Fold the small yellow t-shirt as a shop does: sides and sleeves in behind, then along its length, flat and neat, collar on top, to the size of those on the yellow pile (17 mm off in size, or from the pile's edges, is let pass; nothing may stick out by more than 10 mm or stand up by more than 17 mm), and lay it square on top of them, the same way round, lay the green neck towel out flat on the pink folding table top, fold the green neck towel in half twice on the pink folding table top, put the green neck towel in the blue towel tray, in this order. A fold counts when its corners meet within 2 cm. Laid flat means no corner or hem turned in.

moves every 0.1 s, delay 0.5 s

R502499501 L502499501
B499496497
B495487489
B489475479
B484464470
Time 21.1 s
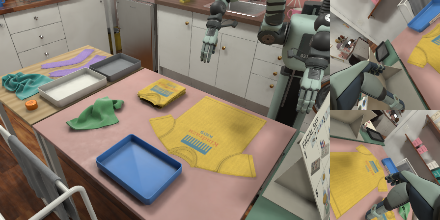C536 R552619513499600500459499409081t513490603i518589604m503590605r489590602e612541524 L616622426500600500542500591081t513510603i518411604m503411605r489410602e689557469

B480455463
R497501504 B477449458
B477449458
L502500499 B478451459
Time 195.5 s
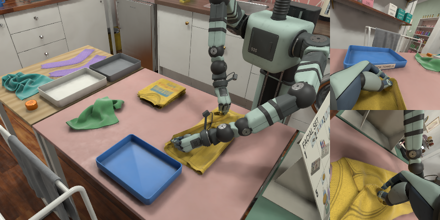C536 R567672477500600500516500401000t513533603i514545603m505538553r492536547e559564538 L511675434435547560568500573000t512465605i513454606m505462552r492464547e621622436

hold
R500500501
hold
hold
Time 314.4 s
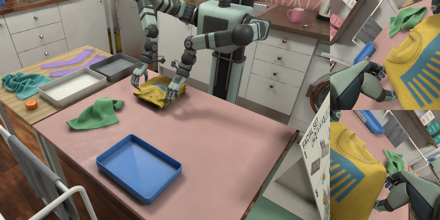C536 R470670539502600498432500426048t513509605i519570606m503569605r489570602e473576610 L511670505497600502560500580048t512491605i519431605m503431605r489430602e582591503

hold
hold
hold
hold
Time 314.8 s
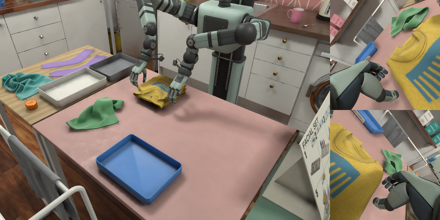C536 R469668540502600498432500426039t513516604i518567605m503567605r489566602e473575612 L513668504497600502560500580048t512491605i518431605m503431605r489430602e583590502

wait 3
R502498501 L498500497
L495500494
R503498502 L494500493
R503498502 L495500492
R503498502 L495500493
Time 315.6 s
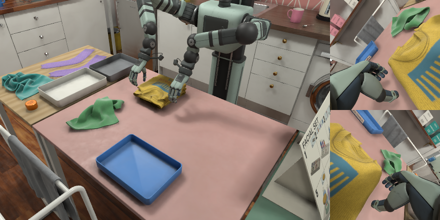C536 R468667541502600498432500426047t513509605i518569605m503569605r489570602e473574612 L513667503497600502560500580048t512491605i518431605m503431605r489430602e584589502

R503498501 L495500494
R503498501 L496500495
R503498501 L497500495e499506499
L497500496
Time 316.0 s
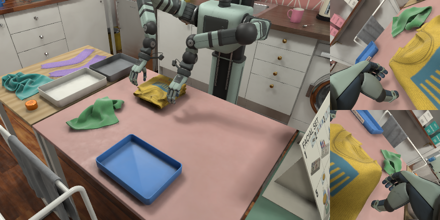C536 R469667541503600498432500426047t513509605i518569605m503569605r489570602e473574613 L511668501498600502560500580048t512491605i518431605m503431605r489430602e583590502

R503499500 L498500497
L499501499
R503499500 L499501500
R503499499
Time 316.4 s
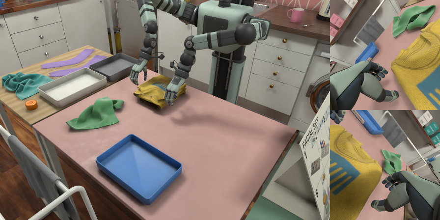C536 R470667542503600498432500426047t513509605i518569605m503569605r489570602e473573613 L509668498498600502560500580048t512491605i518431605m503431605r489430602e582591502

R503500499 L499501502
R503500499 L498502503
R504500498 L498502504
R504501498 L497501504
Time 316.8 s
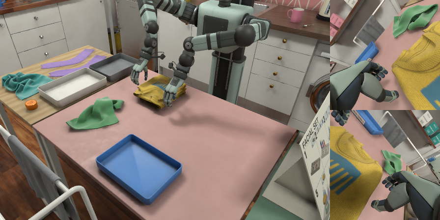C536 R470666542502600498432500426047t513509605i518569605m503569605r489570602e474573613 L507668496497600502560500580048t512491605i518431605m503431605r489430602e582592502

R504501498 L497501504
R505501497 L497500504
R505502497 L497500503
R506503497 L497500504
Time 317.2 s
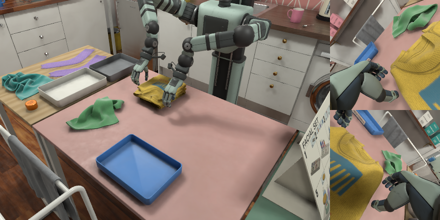C536 R471667541502600498432500426047t513509605i518569605m503569605r489570602e474573611 L506669497497600502560500580048t512491605i518431605m503431605r489430602e581592503

R506503496 L497500505
R506503496 L497499504
R506503496 L497499504
R505502498 L498500503
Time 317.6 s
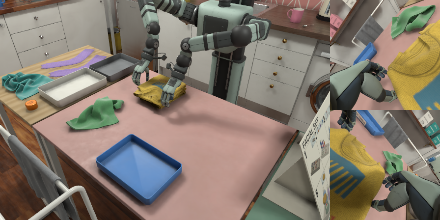C536 R473667540503600498432500426047t513509605i518569605m503569605r489570602e475573609 L504670499497600502560500580048t512491605i518431605m503431605r489430602e578593504

hold
hold
Lt501500500
hold
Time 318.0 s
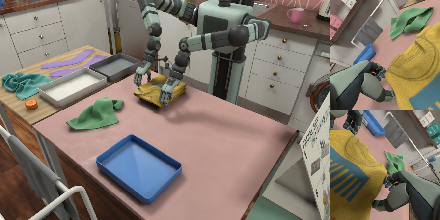C536 R475669538503600498432500426047t513509605i518569605m503569605r489570602e475574606 L503670500497600502560500580048t512491605i518431605m503431605r489430602e577593505

hold
R500501501e497505502 L503499499t501499500
R499500503t502499500i500501501 L504499498
R497500504 L505499497
R496500505 L506498496
R496499505 L506498496
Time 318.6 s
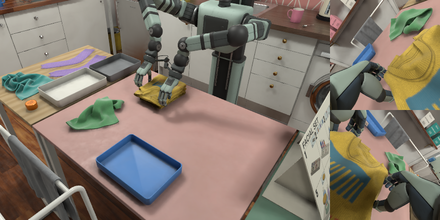C536 R476669537502600498432500426047t512509605i517569605m503569605r489570602e476574605 L502670501497600502560500580048t512491605i518431605m503431605r489430602e576593506

R496497505t499500500i500499500 L506498497
R496496505i500499499 L507498496
R496496505 L506497496
R496496505 L506496497
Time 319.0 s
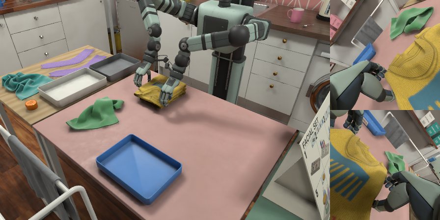C536 R474670539503600498432500426048t513509605i517570606m503569605r489570602e474575608 L504670499497600502560500580047t513491605i518431605m503431605r489430602e578593505

R496496504 L506495497
R497496503 L505495497
R498496503 L504496498
hold
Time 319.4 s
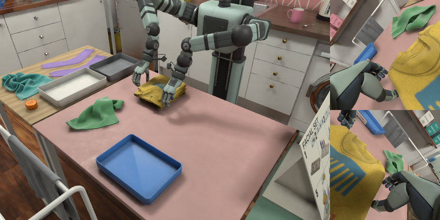C536 R472669541503600498432500426048t513509605i517569605m503569605r489570602e474575611 L506669497497600502560500580047t513491605i518431605m503431605r489430602e580592503

L501498500
R501499500
hold
R501498500 L502498500
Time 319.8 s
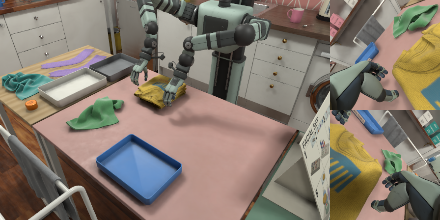C536 R470667542502600498432500426048t513509605i518569605m503569605r489570602e473574613 L507668496497600502560500580047t513491605i518431605m503431605r489430602e582591503

R500490501500498500500 L504490501500501500500
R499482501500497500500 L505481501500503500500
R499476501500496500500 L505475503500504500500
R498473500500494500500 L505472504499506500500e510488498
R496471499499492501500t500501500 L505470505499508500500
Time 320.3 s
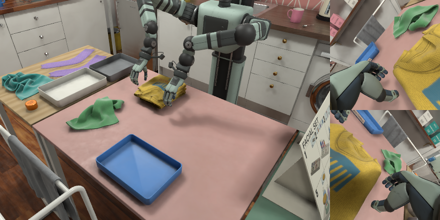C536 R470667542503600498432500426048t513509605i518569605m503569605r489570602e473574613 L507667496497600502560500580047t513491605i518431605m503431605r489430602e582591502

R494470497499491502500i500499500m500499500r500499500 L503470505499509500500r501501500
R492471496499489502500t500504500i500497500 L501471506498510501500t500499500i500501500m500501500
R492472495499489503500t500501500i500499500 L501473508497512501500i500502500m500502500
R492476495499489503500t500504500i500498500m500499500 L500477508497511501500t500495500i500503500r500501500
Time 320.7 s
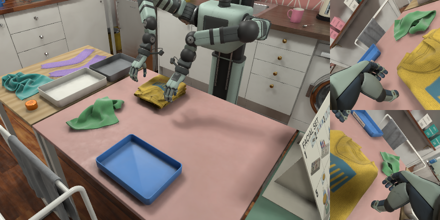C536 R469659542503600498436500423048t513509605i518569605m503569605r489570602e474569619 L509659497497600502564500577047t513491605i518431605m503431605r489430602e587585502

R494481496498490502500t500500499i500500501e498502508 L499481506497509501500t500499500i500501500
R496489497t500500499e497504505 L500489503498506500500
Rt500499500 L501497502500502500500
R501499500i500500499
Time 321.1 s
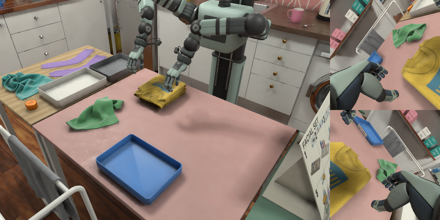C536 R465646541500600497449497414045t513511605i517568605m503569605r489569602e475566626 L509646499497600500574503567047t513490605i518431605m503431605r490431602e592578502

R502499500500500501500i500500499
hold
hold
R506500503500499500500t500502500i500498500m500498500r500498500 L503500505t500499500i500502500m500502500r500502500
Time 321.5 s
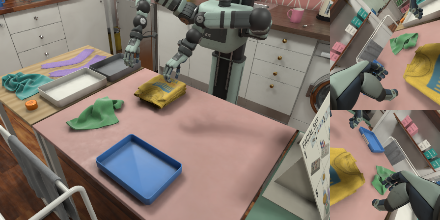C536 R463640539498600495458495409044t513512604i517568606m503568605r489569602e475566629 L509640501496600496582505558043t513489605i518433605m503432605r490432602e594576502

R512502505501499499500t500504500m500499500r500495500 L505502509500501499500t500495500i500503500m500501500r500504500
R516502506501499499500t500511499i500494500m500497500 L506502512501502499500t500499500i500501500m500501500r500501500
R517502506501498500500t500502500i500498500r500498500 L507503514t500496500i500504500m500504500r500503500
R518504506501498500500t500502500i500496500m500495500r500497500 L508504515501501499500t500499500i500501500m500501500r500504500e499503499
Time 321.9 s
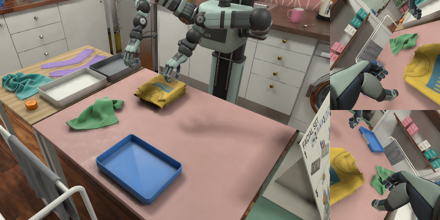C536 R463640539497600495459494409044t513511604i517568605m503568605r489569602e475566629 L509640501496600497581505558044t513489605i518432605m503432605r490432602e594576502

R518505507502499499500t500502500i500498500m500498500r500495500 L508505516501502499500t500492499i500505500m500502500r500506500
R519506507502499499500t500500501i500499500r500499500 L508506517500502499500t499498500i500502500m500502500r500502500
R520507508501498500500t500503500i500497500m500497500r500497500 L508507518500502499500t499496500i500505500m500505500r500503500
R520507509501498500500t500504500i500496500m500495500r500495500 L508508518501502499500t500497500i500505500m500505500r500505500
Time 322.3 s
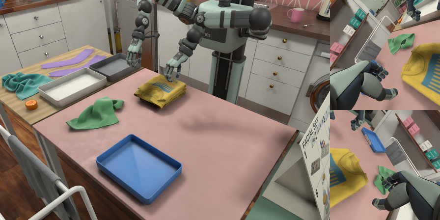C536 R467641541498600496460496409038t513515604i517565605m503566605r489565602e475565630 L510641505497600498582504557040t513486605i518434605m503434605r490434602e594575502

R521508509501498500500t500505500r500495500 L509509519501502499500t500496500m500505500
R521509508501498499500t500505500i500496500m500495500r500495500 L509509519501502499500t500496500i500505500m500505500r500505500
R520510509501498499500t500504500i500496500m500495500r500495500 L508510519500502499500t500496500i500505500m500505500r500505500
R520510509500497500500t500504500i500496500m500495500r500495500 L508511519500502500500t500496500i500505500m500505500r500505500
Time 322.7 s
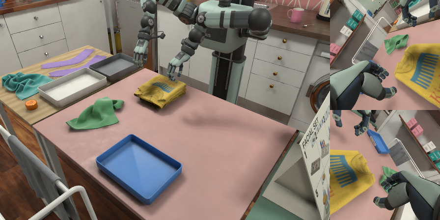C536 R475644544499600498462498407032t513518605i517562605m503563605r489562602e476564630 L514644512498600499584502554032t513482604i518438605m503437605r490439602e593576502

R520511510t500504500i500496500m500495500r500495500 L508511520500502500500t500496500i500505500m500505500r500505500e491507501
R521511511500498500500t500505500i500496500m500495500r500496500 L508511522500503500500t500496500i500505500m500505500r500504500
R521511511500497500500t500505500i500496500m500495500r500495500 L508511522500503500500t500496500i500505500m500505500r500505500
R520512510t500505500i500496500m500495500 L507513521t500496500i500504500m500505500
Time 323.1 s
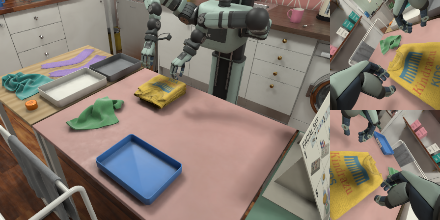C536 R483647547500600500465500406023t513522605i517558605m503558605r489557602e476564629 L517647520499600500585501552023t513479604i518443605m503442605r490444602e592576503

R518513510500498500500t500505500i500496500m500495500r500496500 L506513519500502500500t500496500i500504500m500505500r500504500e488501506
R515514508t500505500i500496500m500495500r500495500 L506514515t500496500i500505500m500505500r500505500e490501505
R511514505500499500500t499505500i500495500m500495500r500495500 L504514511500501500500t500496500i500505500m500505500r500505500
R507514503t499504500i500495500m500496500e494512491 L503514507t500495500m500504500
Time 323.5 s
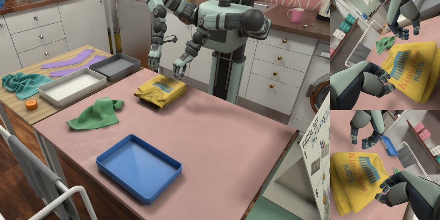C536 R492652552500600500468500405013t513527605i517553605m503552605r489551602e476564628 L520652528500600500587500549013t513474604i518449605m503448605r490449602e588577504

R504514502i500495500 L503514503t500495500
R502513501t501506498i500497499m500498499 L502513501i500503499
R501512501t501511496i500495498m501497498 L502512501t500493498i499506498m500503499
R501507501t502521491i499489495m501493497r500496500 L501507500t501485493i499512495m501506497r500504500
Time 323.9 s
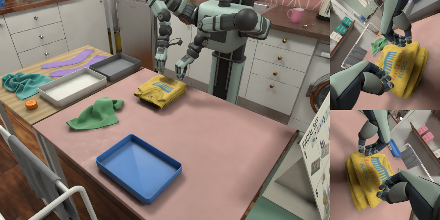C536 R499658556500600500471500404002t513533605i517548605m503546605r489546602e475565624 L522658536500600499589500547003t513470604i518454606m503454605r490454602e582578507

Rt503524489i499487494m501493497 L501502501t503478489i498516493m501508496
hold
hold
R501500499 L501499499
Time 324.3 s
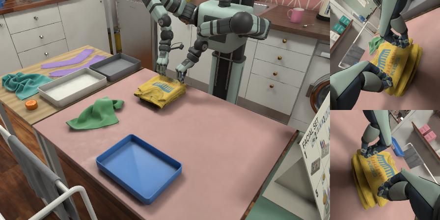C536 R501665557500600500471500404000t512535605i517544606m503542606r489542602e473570620 L523665538500600500589500546000t513466605i518457606m503458606r490458602e579581508

R500500498 L500499498
R499499498 L499500498t504482491
R499499499 L499500499
R500500498 L499499498
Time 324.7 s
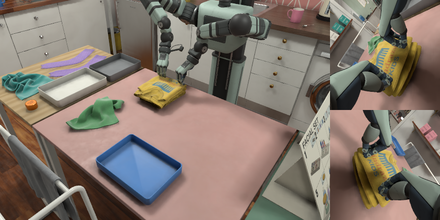C536 R501667557500600500471500404000t512541603i519544605m504541605r489539602e473572619 L523667538500600499589500546000t512461603i518460605m504461605r490462602e578583508

R500500498 L499499498
R499499498 L500500498
R499499498 L500500498
R499500498 L499499498
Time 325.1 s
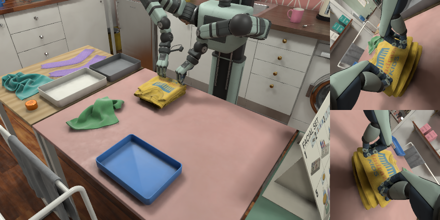C536 R500667556500600500471500404000t512541603i519544605m504541605r489538602e473572619 L522667538500600500589500546000t511461603i518460605m504461605r490462602e578583507

R499500497 L499499498
R499500497 L499500497
R499500498 L499500497
R499499498 L499499498
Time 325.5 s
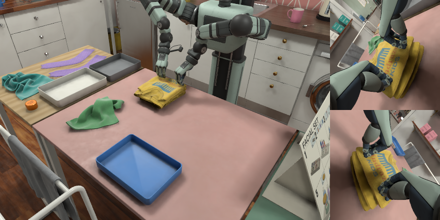C536 R499667555500600500471500404000t512541603i519544605m504541605r489538602e472572619 L521667537500600500589500546000t511461603i518460605m504461605r490462602e579583507

R499499498 L500499498
L500499499
R500500499 L500500499
hold
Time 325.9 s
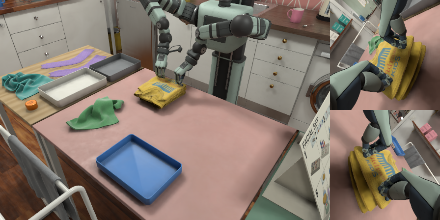C536 R498667554500600500471500404000t512541603i519544605m504541605r489538602e472572619 L521667536500600500589500546000t511461603i518460605m504461605r490462602e579584506

hold
hold
R501493499 L500493499
R500487498 L500487498
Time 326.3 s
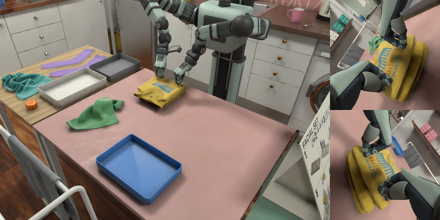C536 R498667553500600500471500404000t512541603i519544605m504541605r489538602e472572619 L520667535500600500589500546000t511461603i518460605m504460605r490462602e580584506

R499488497 L499487498
R498491496 L498491497
R495494494 L495495493e505504495
R492497491 L493497490
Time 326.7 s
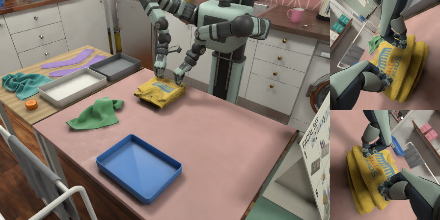C536 R497666553500600500471500404000t512541603i519544605m504541605r489538602e473572619 L519666534500600500589500546000t511461603i518460605m504460605r490462602e580583506

R490498488 L492498487t503490496i498506497m500502498r500497500
R488498486t502512494i497491496m500496497r500504500 L490498485r500496500
R486498484t502509496i498493497m500496498 L488498483t502492497i499506498m500501499
R485498482t501503498i499496499m499498499 L487499481t501497499i501504499m499500500
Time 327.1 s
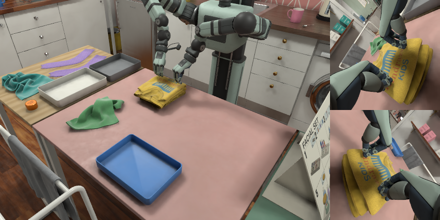C536 R496662551500600500471500404000t512542603i519544605m504541605r489538602e474570621 L518662532500600500589500546000t511461603i518460605m504460605r490462602e582582505

R484498481t500499499i500498499m499500500 L486499479t501500499i501503499m500499500
R484499481 L486499479
R485499482t500501499e499507490 L487499481t501500499i500502499
R487500484m500499500e499507491 L488499483
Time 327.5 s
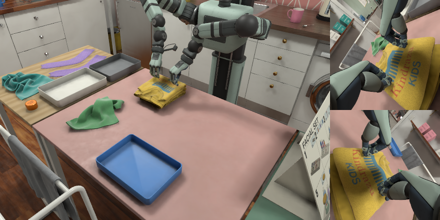C536 R491661545500600500471500404000t512541603i518545605m504541605r489540602e473570620 L514661527500600500589500546000t511462603i517457605m503460604r490459602e584583504

R488501485e500506489 L489501484
R489504486e500507488 L490504485
R492507489e499509489 L494508489i500499500m500501500
R495510494t500503499m501499499 L496510493t500498499
